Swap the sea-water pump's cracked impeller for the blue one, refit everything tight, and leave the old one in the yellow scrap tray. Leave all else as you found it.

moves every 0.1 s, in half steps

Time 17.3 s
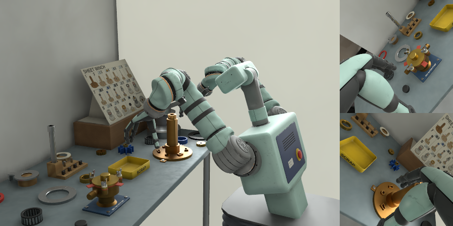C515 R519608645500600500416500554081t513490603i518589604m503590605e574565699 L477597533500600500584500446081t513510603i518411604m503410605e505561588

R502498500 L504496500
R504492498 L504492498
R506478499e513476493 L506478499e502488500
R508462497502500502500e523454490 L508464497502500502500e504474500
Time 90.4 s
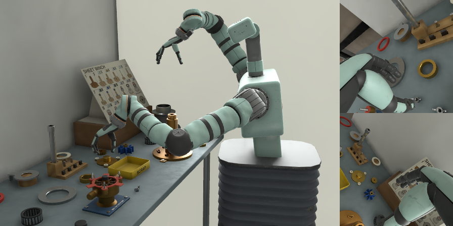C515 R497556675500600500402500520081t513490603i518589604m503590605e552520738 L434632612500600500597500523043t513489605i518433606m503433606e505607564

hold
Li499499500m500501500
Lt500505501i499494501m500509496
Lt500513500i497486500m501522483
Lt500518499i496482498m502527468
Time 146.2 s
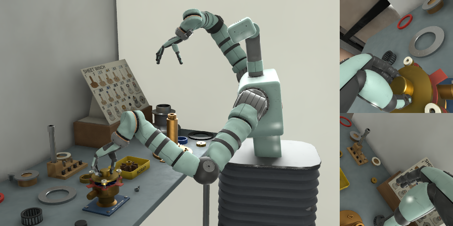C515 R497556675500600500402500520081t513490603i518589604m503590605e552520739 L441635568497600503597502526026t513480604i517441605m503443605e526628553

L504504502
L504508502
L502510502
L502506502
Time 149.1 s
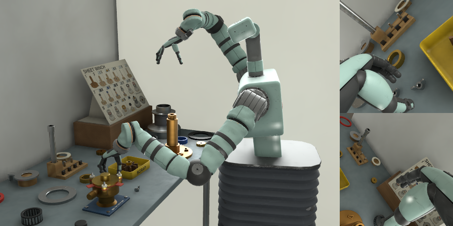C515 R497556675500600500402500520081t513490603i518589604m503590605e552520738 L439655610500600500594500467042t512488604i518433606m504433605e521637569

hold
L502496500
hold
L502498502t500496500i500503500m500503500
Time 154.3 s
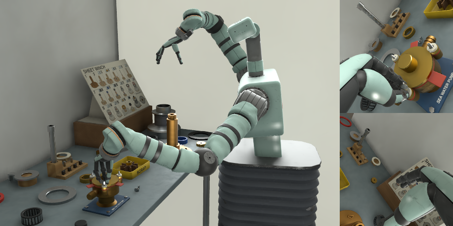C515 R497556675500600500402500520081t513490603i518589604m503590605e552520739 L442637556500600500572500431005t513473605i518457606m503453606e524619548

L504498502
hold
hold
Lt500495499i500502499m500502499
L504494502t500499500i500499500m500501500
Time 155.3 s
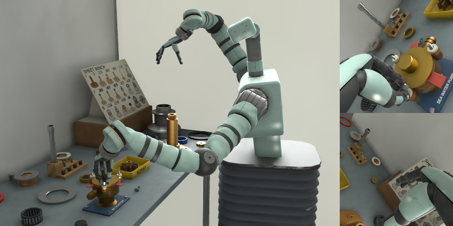C515 R497556675500600500402500520081t513490603i518589604m503590605e552520739 L442636556500600500572500431011t512476605i518454606m503450606e524618548

L501458506t500511499i499483499m500487499
L493462533500494500500t500508499m500490499
L484474563500488502500t500503500i500493500
L476486586500486502500i500498500e475512532
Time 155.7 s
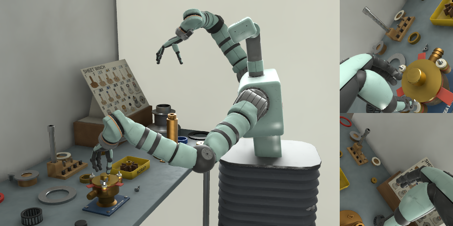C515 R497556675500600500402500520081t513490603i518589604m503590605e552520739 L440629563500600500575500434034t512485604i518438605m503438605e522616548

L470492600502484500500e466514541
L470496604502484500500e463512545
L470502602500484500500
L473524592500482502500
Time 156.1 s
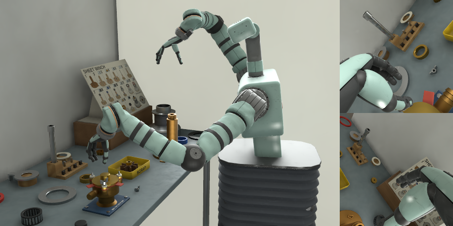C515 R497556675500600500402500520081t513490603i518589604m503590605e552520739 L433629585501600500583499444033t512484605i518438605m503438605e514618558

L478550578500482502500
L486574559500482502500
L490590541502484500500
L495590526502486500500
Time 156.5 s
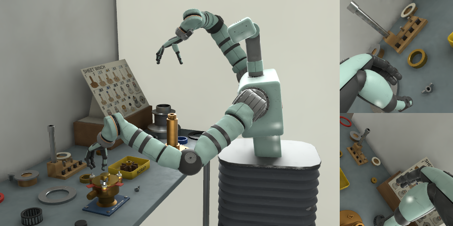C515 R497556675500600500402500520081t513490603i518589604m503590605e552520738 L429645598501600500590499456033t512484605i518438605m503438605e514626566

L501576514500488502500
L501544506500492502500
hold
hold
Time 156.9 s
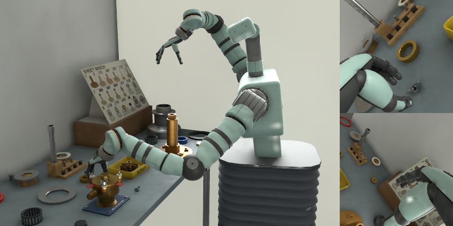C515 R497556675500600500402500520081t513490603i518589604m503590605e552520739 L428656600500600500592500461033t512484605i518438605m503438605e517631568

L504496500
L504498502t501496500i500502500m500503500
L507510511t501493500i500505500m500505500
L508522519
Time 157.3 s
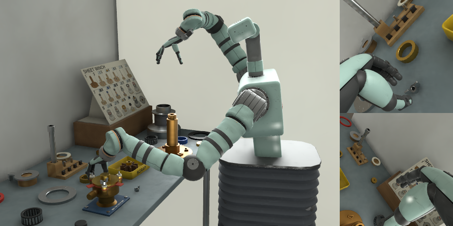C515 R497556675500600500402500520081t513490603i518589604m503590605e552520739 L429658601500600500592500461028t513481605i518440605m503440605e517632568

L507522515t500494500i500505500m500505500
L505520507t500495500i500505500m500505500
L504514502t500495500i500505500m500505500
L502506500t500495500i500505500m500505500
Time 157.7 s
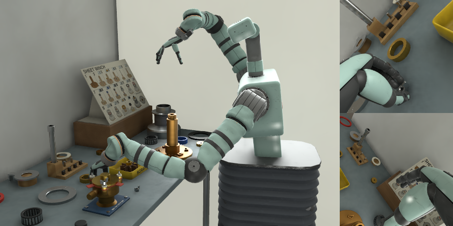C515 R497556675500600500402500520081t513490603i518589604m503590605e552520739 L429663602500600500592500461015t513474605i518446605m503446605e518634569

L502500500t500495500i500505500m500505500
Lt500495500i500505500m500505500
Lt500498500i500502500m500505500
Lt500497499m501501500
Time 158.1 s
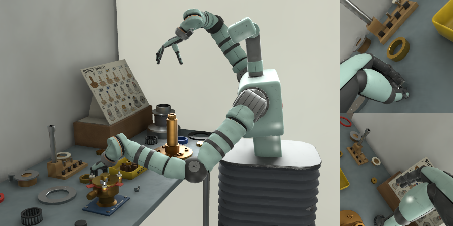C515 R497556675500600500402500520081t513490603i518589604m503590605e552520739 L429663602500600500592500461008t513471605i518450606m503451606e518634570

Lt500492497i500504498m501501498
Lt501488496i499507498m501502498
Lt501488496i499507497m500504498
hold
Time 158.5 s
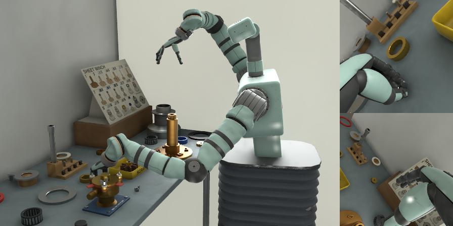C515 R497556675500600500402500520081t513490603i518589604m503590605e552520739 L429663602500600500592500461006t513469605i518451605m504451605e518634570

L504488502
L502480502e493498507
L502472500
L502464500500502500500
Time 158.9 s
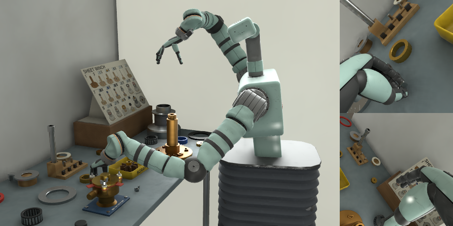C515 R497556675500600500402500520081t513490603i518589604m503590605e552520738 L429660602500600500592500461006t513469605i517451605m503451605e518634570

L503444490498508500500
L502426480500512500500
L501412472500516500500
L501404468500520500500
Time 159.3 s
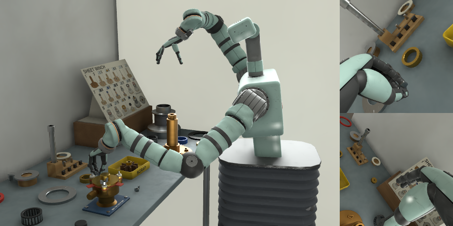C515 R497556675500600500402500520081t513490603i518589604m503590605e552520738 L429646598500600500588500453006t513469605i517451605m503451605e515627566

L502406460500520500500
L501414450500520500500
L501444430500522500500
L500476414500522500500e495470485
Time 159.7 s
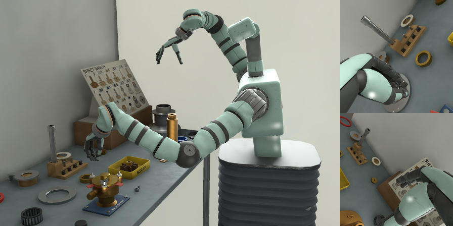C515 R497556675500600500402500520081t513490603i518589604m503590605e552520739 L429629586500600500580500440006t513469605i517451605m503451605e511616560

L501508424500518500500
L501528450500516500500
L503522474498510500500
L503506494
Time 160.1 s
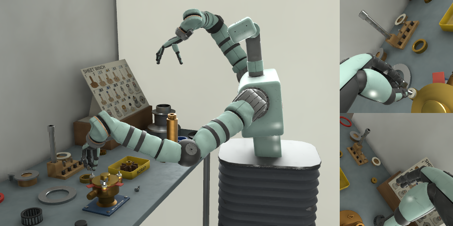C515 R497556675500600500402500520081t513490603i518589604m503590605e552520739 L429633574500600501572501431006t513469605i517451605m503451605e512615559

hold
hold
L504500502
L504504500
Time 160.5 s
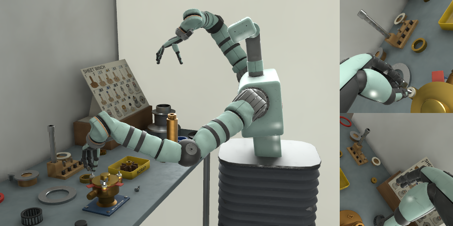C515 R497556675500600500402500520081t513490603i518589604m503590605e552520739 L429634574500600500572500431006t513469605i517451605m503451605e512615559

L504508500
L504510502
L504508502
L504506502
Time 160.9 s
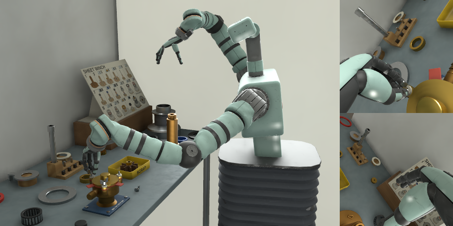C515 R497556675500600500402500520081t513490603i518589604m503590605e552520739 L429636574500600500572500431006t513469605i517451605m503451605e512616559

L502502502
L502498502
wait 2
Lt501494498i500503499m500502499
L504494502t500499500i500500501m500501500
Lt500501500i500499500m500499500
L504494502t500502500i500499500m500498500
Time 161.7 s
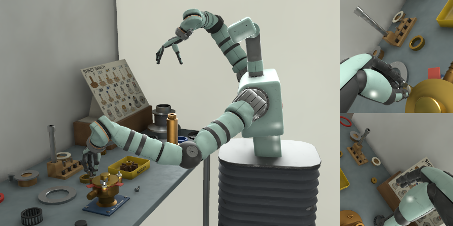C515 R497556675500600500402500520081t513490603i518589604m503590605e552520739 L429637574500600500572500431008t513471605i518450606m503450605e513617559

L504490502t500502500i500498500m500497500
L504484502t500502500i500497500m500497500
L502470500t500508500i500491500m500492500
L506458503t500511500i500489500m500490500
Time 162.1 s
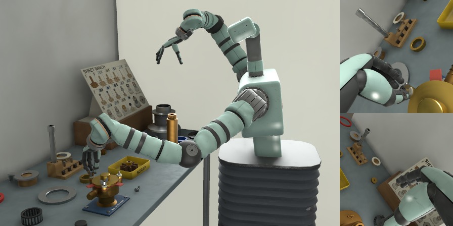C515 R497556675500600500402500520081t513490603i518589604m503590605e552520739 L429634574500600500572500431016t513474605i518446605m503446605e512615559

L527462513500494500500i500493500
L550474525500490500500i500497500
L571486535500488500500i500499500
L584494540500488500500e554534465
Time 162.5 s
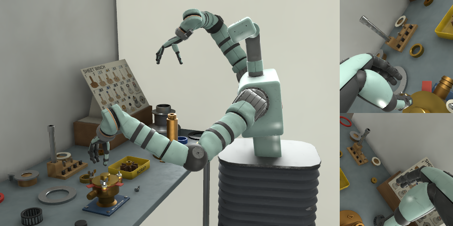C515 R497556675500600500402500520081t513490603i518589604m503590605e552520739 L438629578499600499576500435032t513483605i518438605m503438605e519618553

L588502545502488498500e555534469
L586512545502486498500e555530473
L573538537500486498500e556538483
L557564530502486498500e554550499
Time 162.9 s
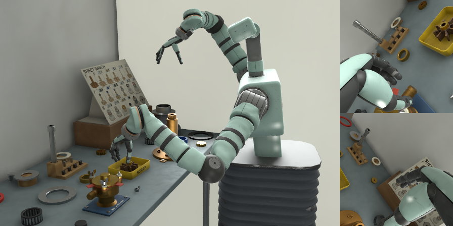C515 R497556675500600500402500520081t513490603i518589604m503590605e552520739 L456633587499600499583500444033t513483605i518438605m503438605e531625547

L544580522502486498500e553558511
L535584515500488500500e550558519
L527578513500490500500e544552522
L521564510500490500500e534542521
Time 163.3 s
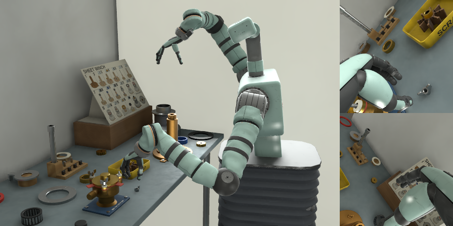C515 R497556675500600500402500520081t513490603i518589604m503590605e552520739 L463651591500600500588500452033t513483605i518438605m503438605e543638550

L511534507e519524514
L506508505
hold
L502496500
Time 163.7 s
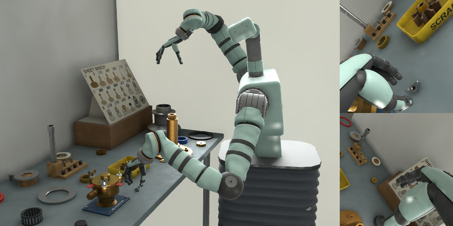C515 R497556675500600500402500520081t513490603i518589604m503590605e552520739 L465656592500600500589500454033t513483605i518438605m503438605e546641552

hold
hold
hold
L500496502
hold
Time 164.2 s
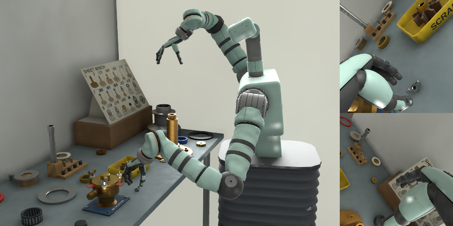C515 R497556675500600500402500520081t513490603i518589604m503590605e552520739 L464656591500600500589500454033t513483605i518438605m503438605e545641552

L502498500
hold
hold
L507508511500504500500t500493500i500506500m500506500
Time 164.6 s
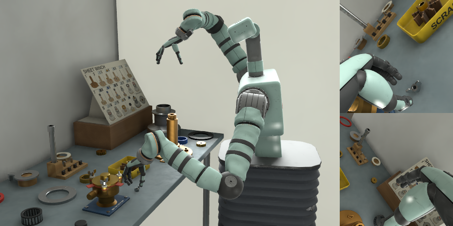C515 R497556675500600500402500520081t513490603i518589604m503590605e552520739 L464656591500600500589500454033t513483605i518438605m503438605e545641552

L510522519500508500500
L509526515500510500500t500494500i500506500m500506500
L503522506500510500500t500495500i500506500m500506500
L502514502500506500500t500495500i500506500m500506500
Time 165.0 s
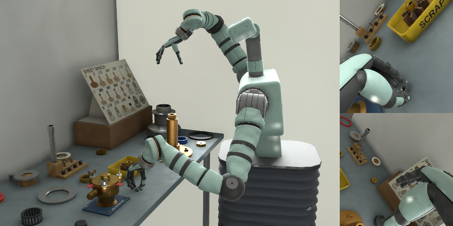C515 R497556675500600500402500520081t513490603i518589604m503590605e552520739 L465662594500600500585500448018t513476605i518445606m503445606e547643553

L502506500t500495500i500506500m500506500
Lt500494500i500506500m500506500
Lt500494500i500506500m500506500
Lt500499499i500501499m500506499
